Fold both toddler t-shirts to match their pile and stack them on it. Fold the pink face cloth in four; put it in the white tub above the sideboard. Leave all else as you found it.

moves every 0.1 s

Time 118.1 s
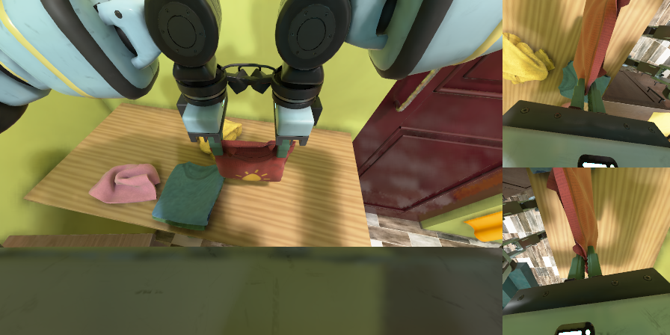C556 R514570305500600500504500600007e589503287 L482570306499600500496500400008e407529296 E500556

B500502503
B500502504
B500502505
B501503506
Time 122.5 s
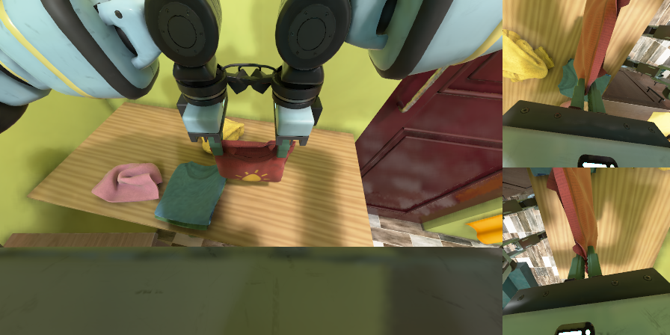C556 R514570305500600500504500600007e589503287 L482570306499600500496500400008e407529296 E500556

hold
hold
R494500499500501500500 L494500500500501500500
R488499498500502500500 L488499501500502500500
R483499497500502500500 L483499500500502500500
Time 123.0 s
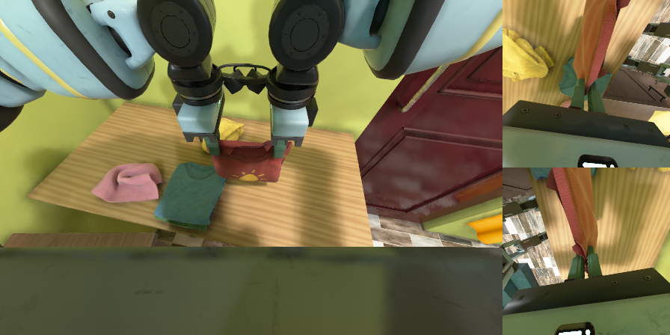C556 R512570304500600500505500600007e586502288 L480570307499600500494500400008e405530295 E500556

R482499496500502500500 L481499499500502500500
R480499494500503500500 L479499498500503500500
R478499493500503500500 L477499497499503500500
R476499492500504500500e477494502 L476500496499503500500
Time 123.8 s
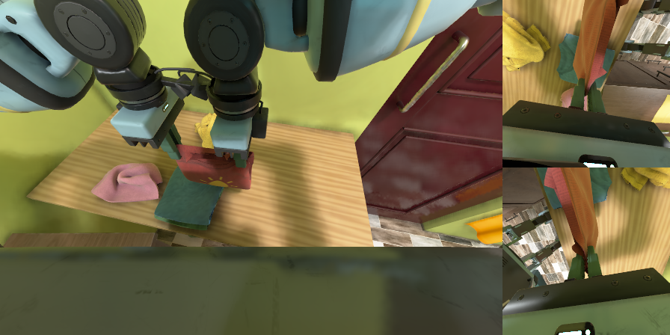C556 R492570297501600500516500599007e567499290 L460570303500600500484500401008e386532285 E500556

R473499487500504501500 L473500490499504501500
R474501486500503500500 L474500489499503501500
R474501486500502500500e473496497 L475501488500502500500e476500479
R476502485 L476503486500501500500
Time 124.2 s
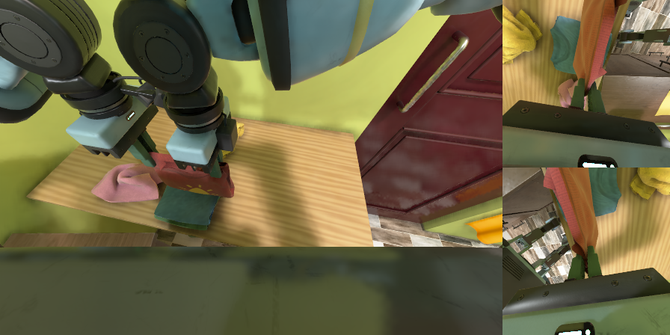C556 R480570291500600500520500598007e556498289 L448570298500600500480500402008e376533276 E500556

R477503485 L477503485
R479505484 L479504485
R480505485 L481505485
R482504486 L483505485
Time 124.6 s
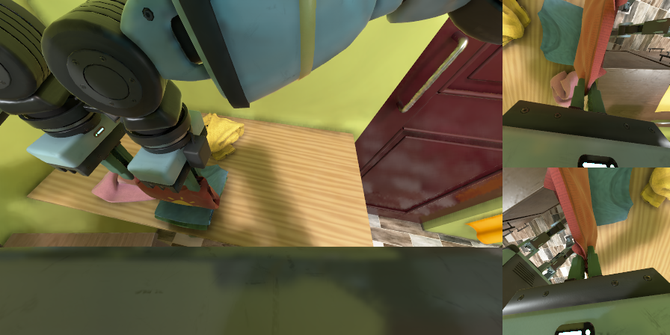C556 R471572285500600500520500598007e546499288 L439572292500600500480500402008e368535267 E500556

R485503488 L486503488
R492502493 L492502493
hold
hold
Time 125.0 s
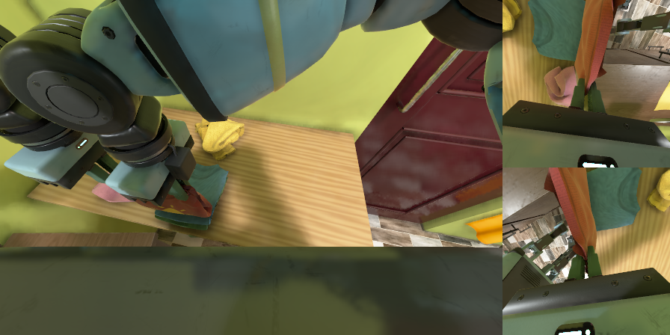C556 R467573282500600500520500598007e542500288 L435573288500600500480500402008e365536262 E500556

hold
R500500500500501500500
hold
hold
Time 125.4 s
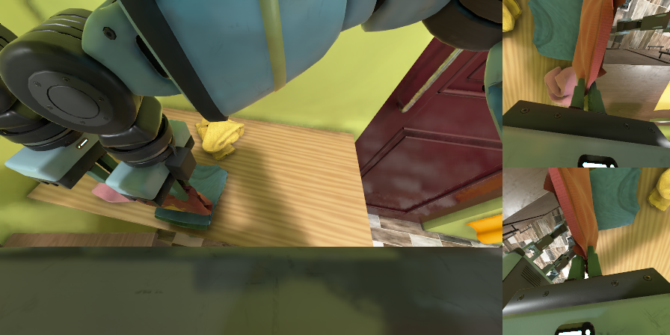C556 R467573282500600500521500598007e542499288 L435573288500600500480500402008e365536262 E500556

R500500500
hold
hold
hold
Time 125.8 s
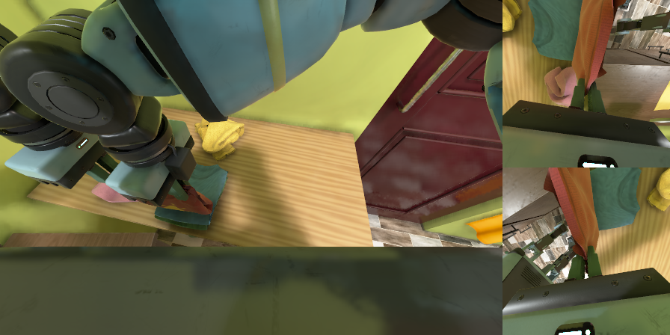C556 R467573282500600500521500598007e542499287 L435573288500600500480500402008e365536262 E500556

hold
hold
hold
hold
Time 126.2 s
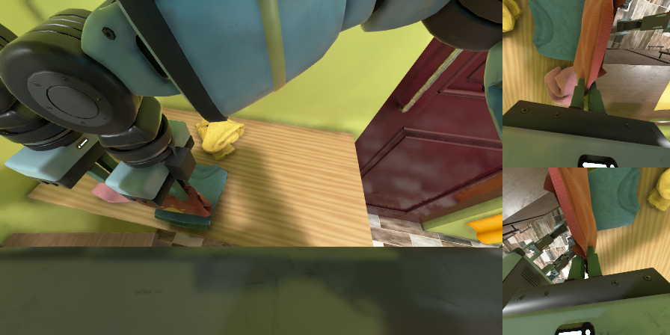C556 R467573282500600500521500598007e542499287 L435573288500600500480500402008e365536262 E500556

hold
hold
hold
Re501507504
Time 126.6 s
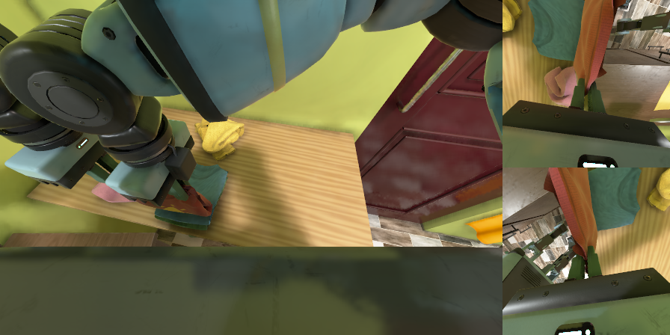C556 R467573282500600500521500598007e542499287 L435573288500600500480500402008e365536262 E500556

Re502517510
Re503523513
R500500500500500500500e502523512
R500503499e501524511 L499502499
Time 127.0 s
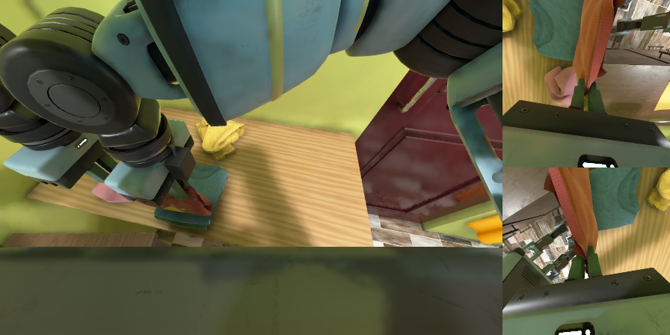C556 R467573281500600500521500598007e543508292 L435573288500600500480500402008e365536262 E500556

R499508496e498523509 L498508496
R498514494 L498513494
R498514495 L499514495499501500500
R500513499499500500500 L500512498498501500500
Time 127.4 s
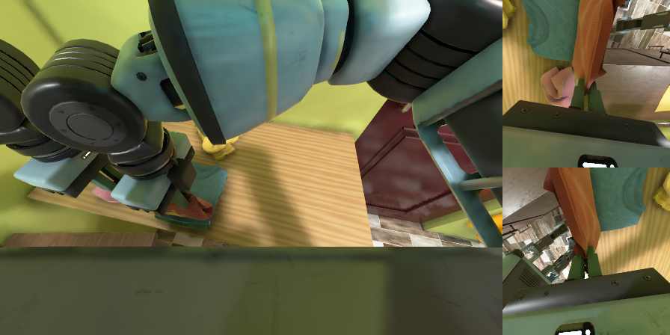C556 R466578280500600500521500598007e542515295 L435578287500600500479500402008e364538260 E500556

R502510505496500501500 L501510505497500501500
R503507510495500501500 L502508511495500501500
R504506515494500501500 L503506515494500501500
R504507517494500501500 L504506516495500501500
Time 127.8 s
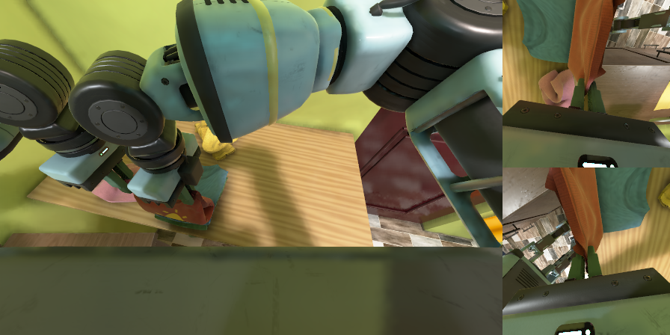C556 R467581284499600493521507598007e545520297 L436581290499600493479493402008e366540264 E500556

R504508517494500501500 L504507517495500501500
R503507517495501502500 L503508517495500501500
R503508518495501502500 L503509518495500502500e510501514
R504509518494500501500 L504509518494500502500
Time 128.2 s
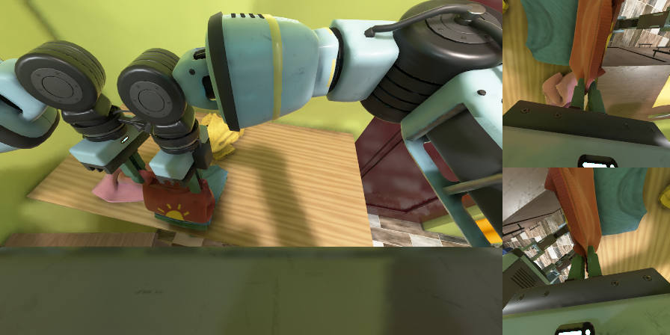C556 R469584291496599485521515597007e548526299 L437585298497599485479485403008e371541271 E500556

R504510518494500501500 L504509518494500501500
R504511517494500501500 L504511517494500501500
R504512515494500501500e503511502 L503512516494500501500
R503512515494500501500 L503512516494500502500
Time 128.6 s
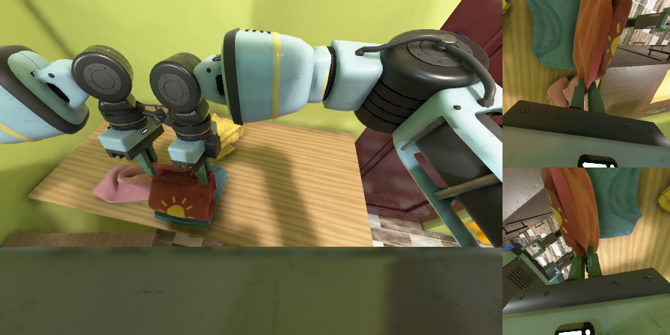C556 R471589299495597476520524595007e550531300 L439589305495597476480475405008e377543277 E500556

R503513515494500502500 L503513515494500502500
R503514513494500502500 L503514513494500501500e513499512
R503514512494500501500 L502514512494500501500e511495510
R502513511494500501500 L502513511495500501500e512499510
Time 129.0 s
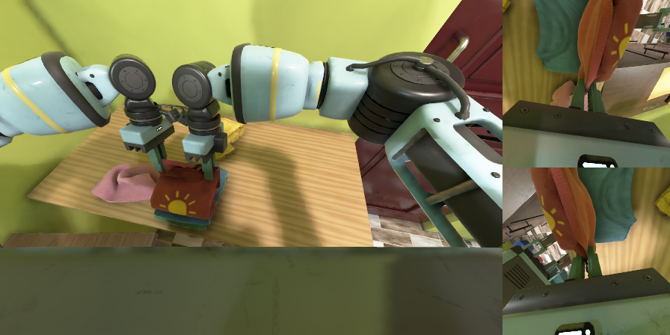C556 R472595305493594468520533592007e550538300 L440595311493594467480466408008e382543282 E500556

R502513509493500501500 L502513510494500501500e513504510
R502513508493500501500 L502513508494500502500e512505509
R501512508494500502500 L502513507494500502500e512500509
R501511506495500502500 L501512506495500501500e511497508
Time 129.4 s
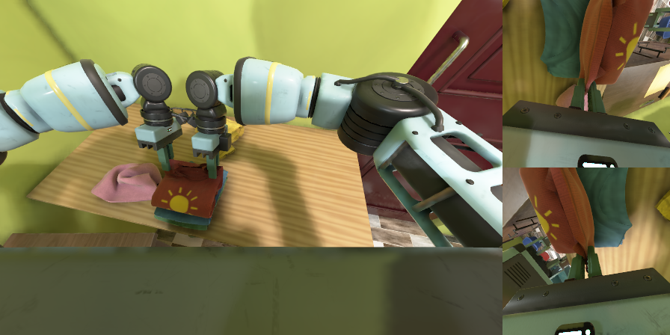C556 R472600308491591459519542589007e548544300 L441600315491591459481458411008e388544287 E500556

R501511505495501501500 L501510506495500501500
R501511504495500501500 L501510505495500501500
R501510504495500501500 L500510504496500501500
R501507503 L500507503497500501500
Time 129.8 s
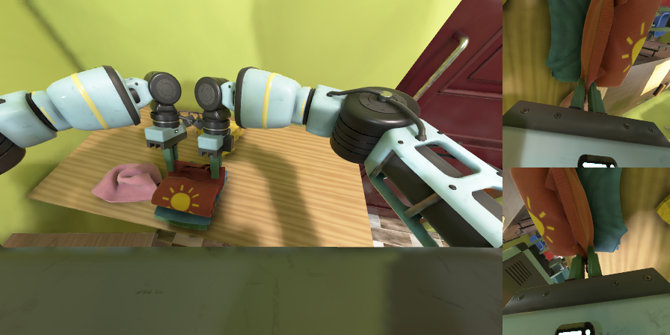C556 R473605310490587452518549585007e546548300 L441605317490587452482451414008e392546289 E500556

R500504501498500500500 L500504501
hold
hold
hold
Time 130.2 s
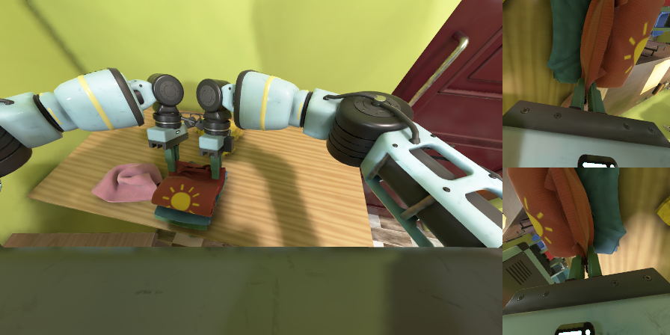C556 R473606311490586451518550585007e546549299 L441606318490587451482450415008e394547290 E500556

hold
R500495500501500500500 L500495499501500500500
R500490499503500499500 L500490498503500499500
R500486497504500499500 L499486498504500499500
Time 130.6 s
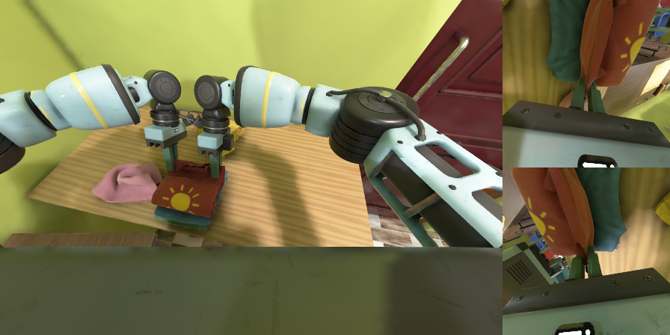C556 R473603310490588454518547586007e546548300 L442603317490588454482453414008e392545289 E500556

R499485496504500499500 L499486497504500499500
R499484496504500499500 L499484496504500499500
R499484496505500499500e504483501 L499483495505500499500
R499483494505500499500 L499483494505500499500
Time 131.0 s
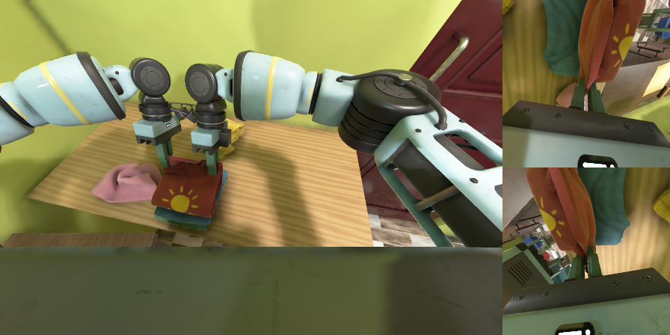C556 R472596309492591460519541589007e548542300 L441596315492591461481460410008e388542287 E500556

R499482493505500499500 L499483493505501499500
R498481492506500499500 L498482492506500499500
R498481491506500499500 L498481491506500499500e487487489
R498480489506500498500 L497480490506500499500
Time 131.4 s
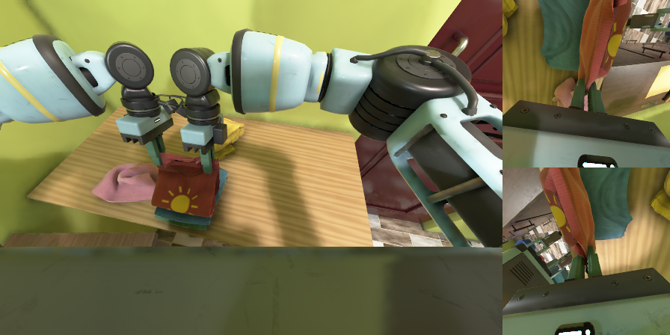C556 R472588305493595469520532593007e550535300 L440588312493595469480468407008e383538283 E500556

R498479488506500498500 L497479488506500499500
R497479486506500499500 L497479486506500498500
R497479485506500499500 L497478485506500498500
R497481484506500498500e497479496 L497481483506500499500
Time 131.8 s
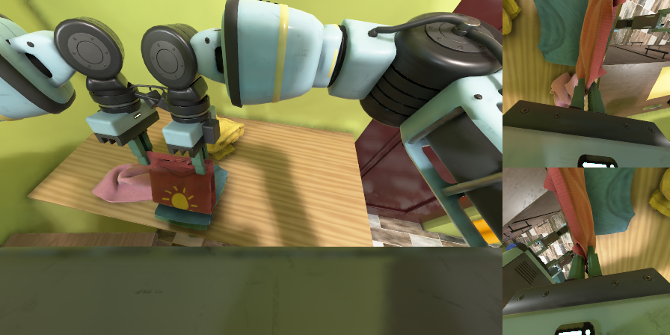C556 R471579299495597478520523595007e550527299 L439579305495598478480478405008e377534277 E500556

R496484482506500498500e496479495 L496484483506500499500e487492485
R496488482506500499500 L496489482505500499500
R496491482506500499500 L496491482505500498500
R496497481505500499500 L496496481504500499500
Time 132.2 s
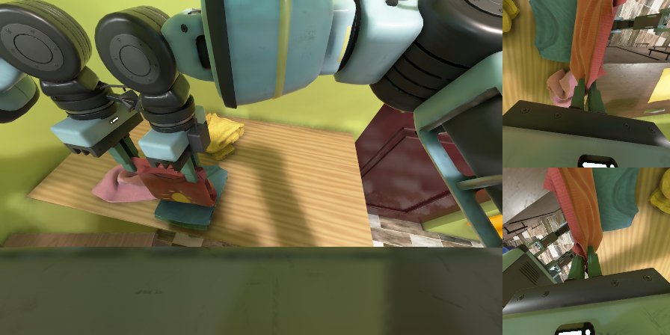C556 R469575291497599487521514597007e548520298 L437575298497599486479486403008e371531270 E500556

R496498480504500499500 L496498481504500499500
R496499480503500499500 L496499480504500499500
R496499480503500499500 L496499480503500499500
R496499481503500499500e492490495 L496499480502500500500
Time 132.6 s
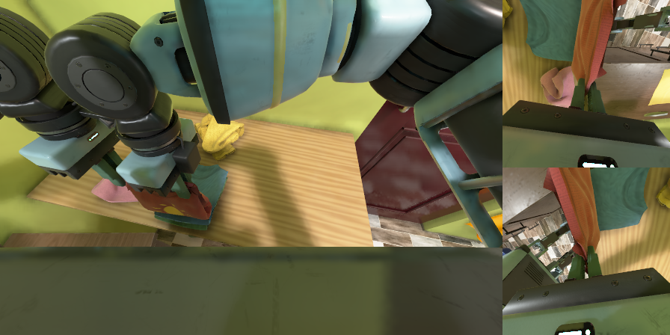C556 R467574282498600491521509597007e545517296 L435574289498600491479491403008e367532264 E500556

R496500482503500500500 L496500481502500500500
R496500483502500500500 L496500483502500499500
R497500485502500499500 L497500486502500499500
R498500492 L498500491
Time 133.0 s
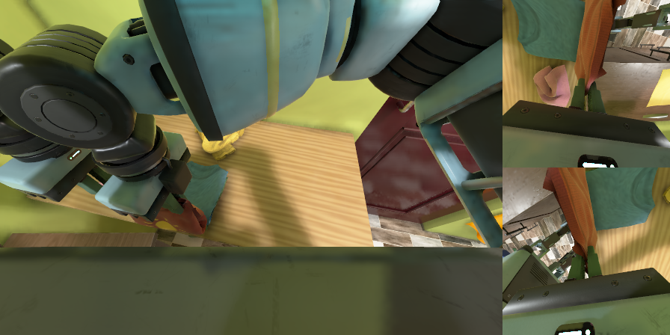C556 R466574276499600494521506598007e542514294 L434574282499600494479494402008e363532258 E500556

hold
R500500500
hold
hold
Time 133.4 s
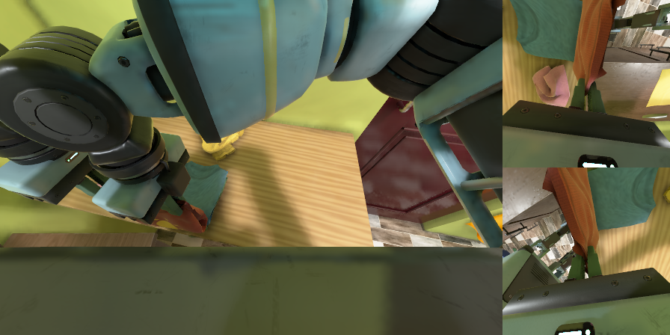C556 R465574275499600494521506598007e542514294 L434574282499600494479494402008e363532258 E500556

hold
L500500500501500500500
hold
R501500500501500500500
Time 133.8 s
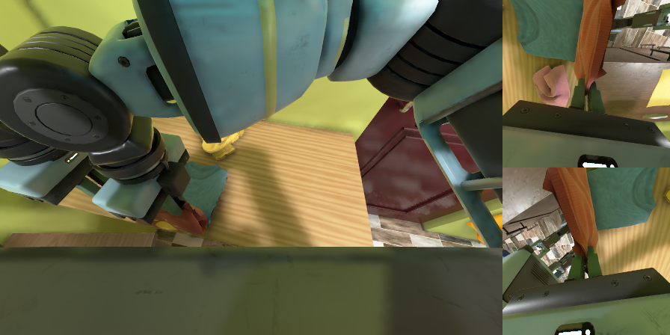C556 R465574275499600494521506598007e542514294 L434574282499600495479495402008e363532258 E500556

hold
hold
hold
hold
hold
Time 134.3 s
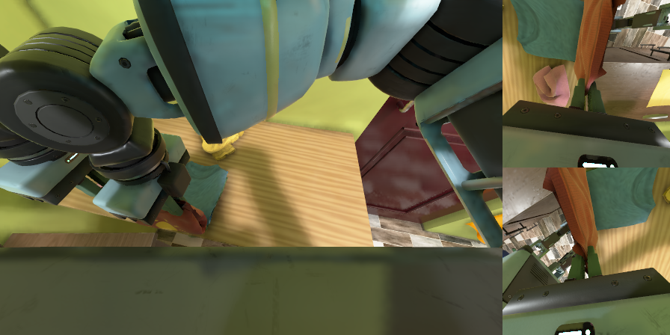C556 R466574275499600495521505598007e542513294 L434574282499600495479495402008e363532258 E500556

R500506501500500500500 L500506501
R500512502 L500512502499500500500
R501514503499500500500 L501514503
R501512505 L501512504499500500500e502502503
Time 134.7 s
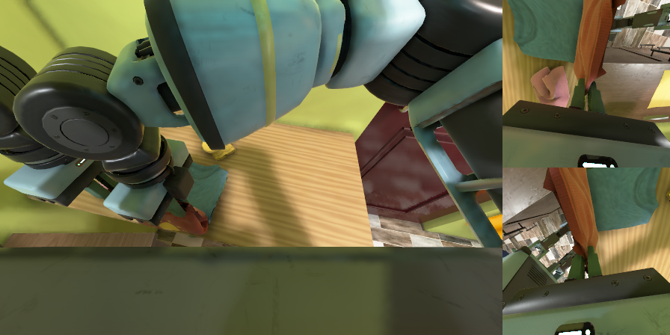C556 R466578275499600494521506598007e542516295 L434578282499600494479494402008e363534258 E500556

R501509507498500501500 L501509507498500501500e504498506
R502507508497500501500 L502507509498500501500e506500509
R503505512497500501500 L503505513497500501500
R504505516497500501500 L503504515497500501500
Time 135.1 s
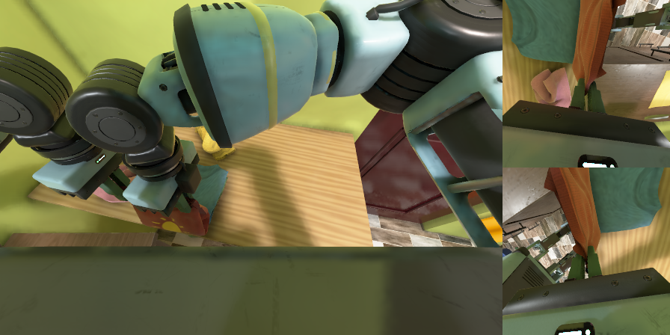C556 R466582279498599490521510597007e544520297 L435582286498599490480490403008e365534262 E500556

R504504519496500501500 L503504518497500500500
R504504519496500501500 L504504520496500501500
R504504519496500500500 L504505519496500501500
R504505519496500500500e505506502 L504506518496500501500
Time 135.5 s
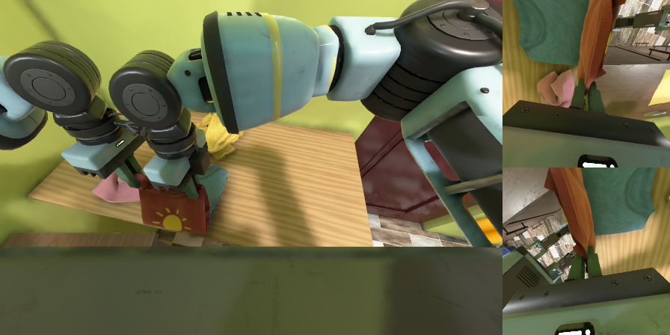C556 R468583288497599484521517596007e547525299 L437584294496599484480483403008e370535269 E500556

R504507518495500501500 L503507518495500501500
R504508517495500502500 L504508518495500501500
R504510517495500501500 L504509517495500501500
R503509517495500501500 L503509517495500501500
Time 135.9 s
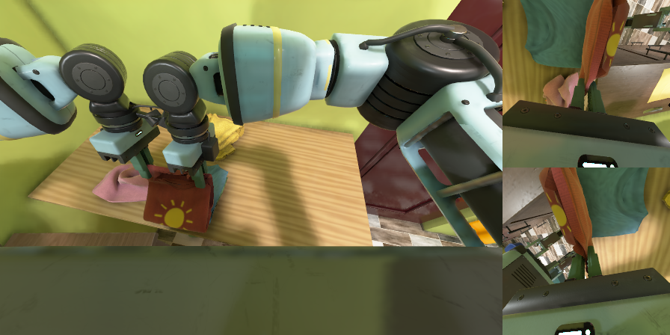C556 R470587296495597476520524595007e550530300 L438587302495597476480476405008e375537275 E500556

R503510516495500501500 L503510516495500501500
R503511515494500501500 L503511515495500501500
R503511514494500501500 L503511514494500502500
R503511514494500501500 L503512514494500502500
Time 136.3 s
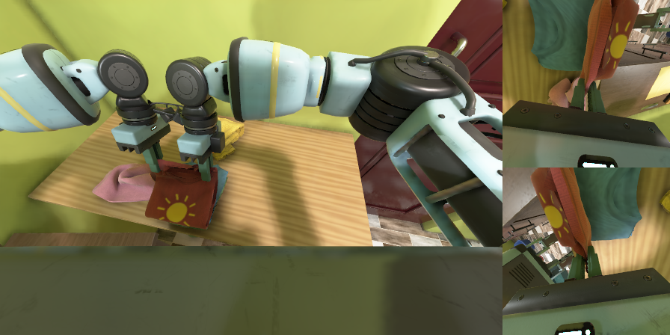C556 R471592302493594468520533592007e550536301 L440592309493594468481467408008e381540281 E500556

R503511513494500502500 L503512513494500501500e515503513
R502512512494500502500 L502512512494500501500
R502513511494500501500 L502511511495500501500
R502512510495500501500 L502512510495501501500
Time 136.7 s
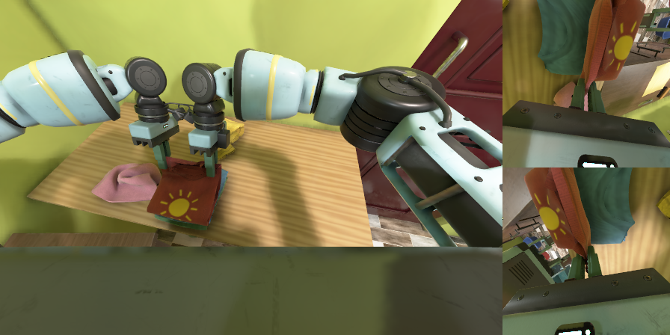C556 R472596307491591459519542589007e549542300 L441596314492591460481459411008e387541286 E500556

R502512509495501501500 L502513509495500502500
R502512508495501501500 L502512508495500502500
R502512507495500501500 L502511507495500501500e513503508
R501511506495500501500 L501511506495500501500e513501508
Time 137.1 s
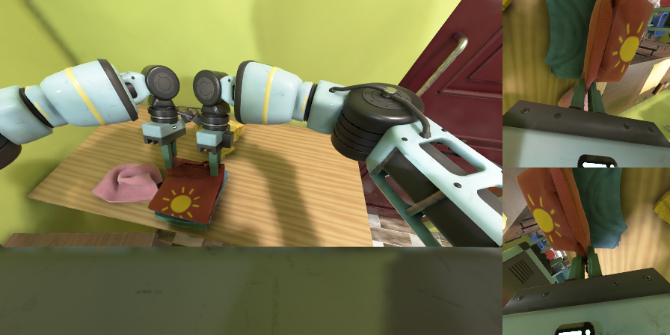C556 R473602311490588453518548586007e546547300 L442602318490587452482451415008e393544290 E500556

R501510505495500501500 L500510506495500501500e512500507
R501509505495500501500 L501510505496500501500e512501507
R501509504496500501500 L501509504497500501500e510502506
R501508503497500501500 L501507503497500501500
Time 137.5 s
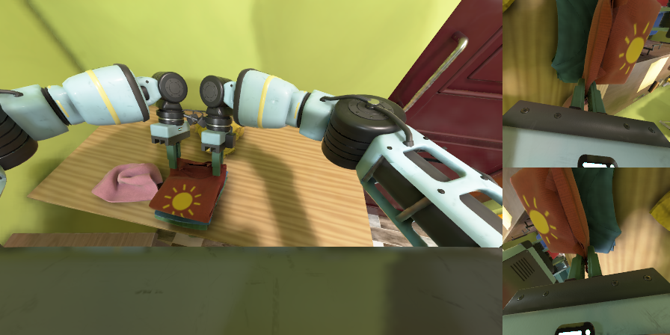C556 R473606313488584447517555582007e543551299 L442606320489584447483446418008e398544292 E500556

R501505502498500500500 L500505502
L500501501499500500500
hold
hold
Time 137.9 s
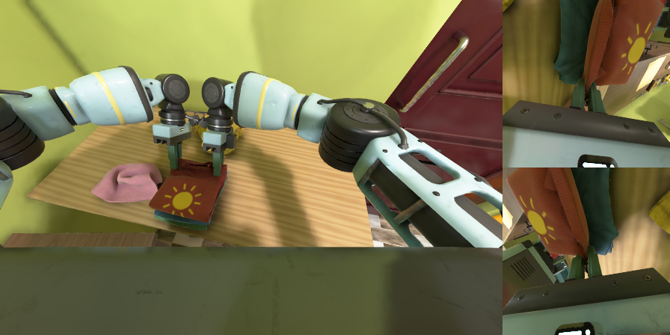C556 R474607313488583445517556581007e542552299 L442607320488583445483444419008e399545293 E500556

hold
hold
R500500500500500500521 L500500500500500500520
hold
hold
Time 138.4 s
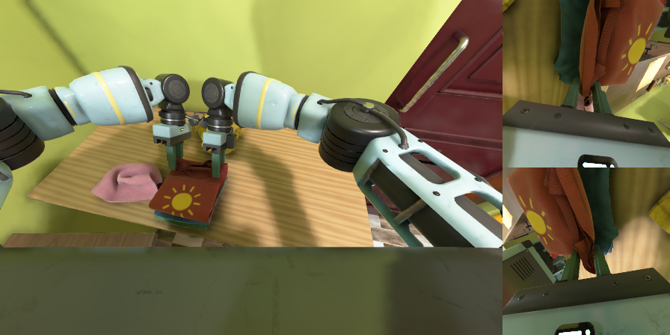C556 R474607313488583445517556581028e542552298 L442607320488583445483444419028e399545293 E500556

hold
hold
hold
hold
R500500502502500500500e500494501 L500500502502500499500
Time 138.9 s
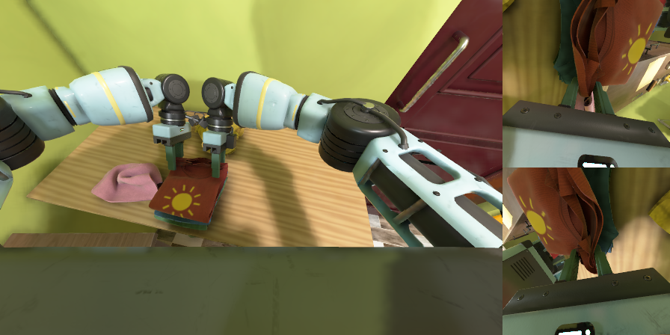C556 R474607313488583446517556581028e542552298 L442607320488583446483444419028e399545293 E500556

R501500505505500499500 L501500505505500499500
R501499507507500499500 L501500506507500499500
R502500508508500498500 L502500507508500499500
R502500509509500498500 L502500509509500498500
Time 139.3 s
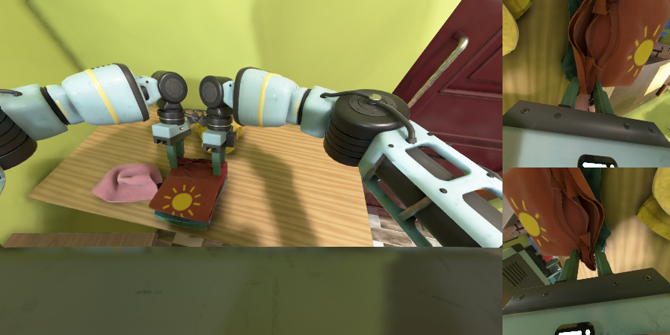C556 R474607317491589455519546587028e544549299 L443607323490589455482454413028e397544292 E500556

R502501511510500498500 L502501511510500498500
R503502513511500498500 L502502513511500497500
R503503514512500497500 L503502515512500497500
R503502516513500497500 L504502516513500497500
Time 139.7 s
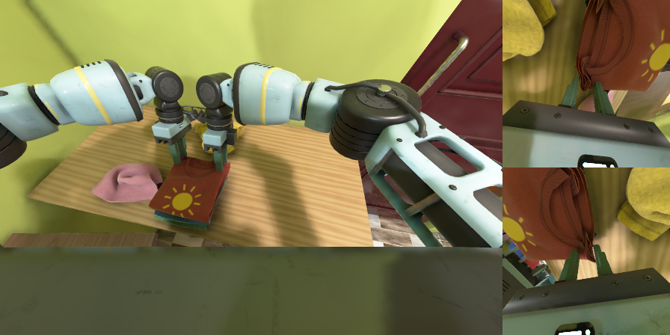C556 R475608322494595470520530593028e545545300 L444608329494595470480470407028e394543291 E500556

R504500517512500498500 L503501517512500498500
R505499519511500498500 L503500518512500498500
R504499519511500498500 L504499519511500498500
R503498516509500498500 L504498516509500498500
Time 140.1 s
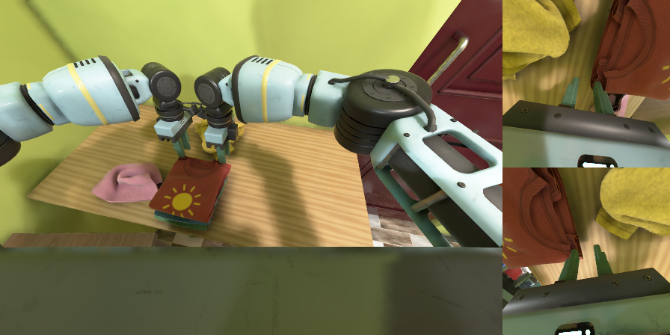C556 R477608330497599487521514597028e546542300 L445608337497599487480486403028e393543290 E500556

R503496513507500498500e499490500 L503496513507500498500e500494500
R503492512506500499500 L502492511506500499500
R502489510504500499500 L502489510504500499500
R502486508503500499500 L502487508503500499500
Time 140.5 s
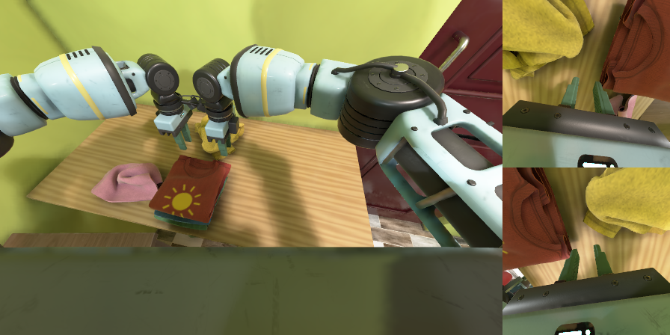C556 R478604335499600494521506598028e545538300 L447604341499600494480494402028e393540290 E500556

R501485506503500499500 L502485507503500499500
R501484505503500500500 L501484505503500500500
R501483504503500500500 L501483504503500500500
R501484503502500499500 L501484503
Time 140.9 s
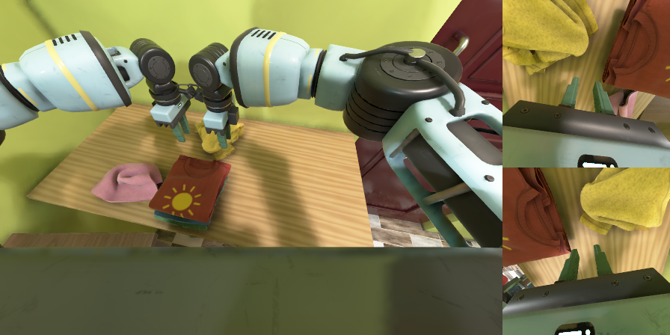C556 R479597337500600499521502598028e546534300 L447597344499600499480499402028e393537290 E500556

R500486501502500499500 L500486501502500499500
R499492500 L500492500
hold
hold
hold
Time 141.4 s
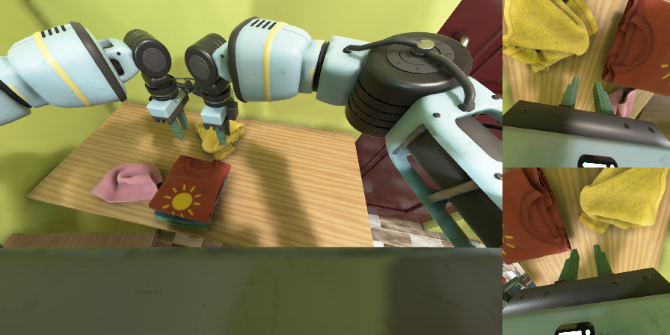C556 R479594337500600500521500598028e546532299 L447594344500600500479500402028e392536289 E500556

R501500500 B500500501
R503500500 B500500503
R506500501500501500500 B500499506
R508500501500502500500 B501498510
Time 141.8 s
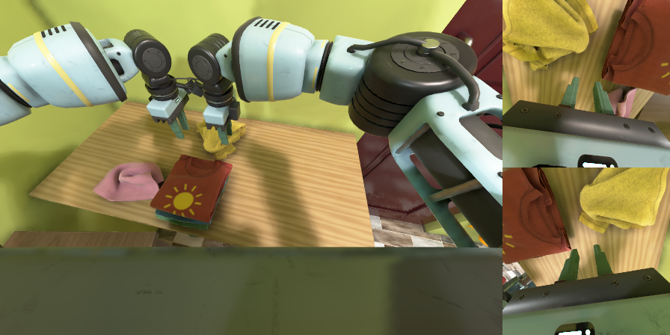C556 R480594337500600500522500598028e548532299 L447594344500600500479500402028e393536290 E500556

R510500501500503500500e511495500 B501498513
R512500501500504500500 B501498516
R514500501500504500500 B501497518
R515500500500504500500 B501497520
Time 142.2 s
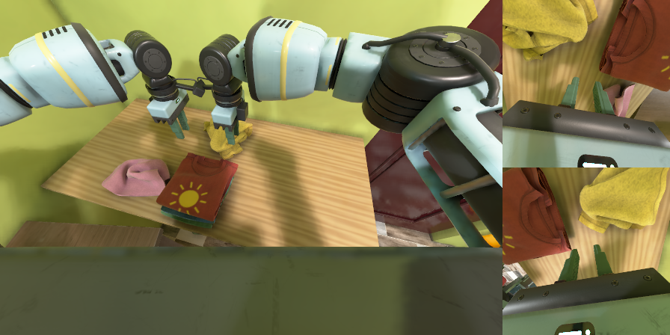C556 R486594338500600500527500596028e553531300 L447594344500600500480500402028e393536290 E500556

R517500501500504500500 B501497521
R517500500500504500500 B502497522
R517500499500504500500 B502496522
R517500500500504500500 B502496522
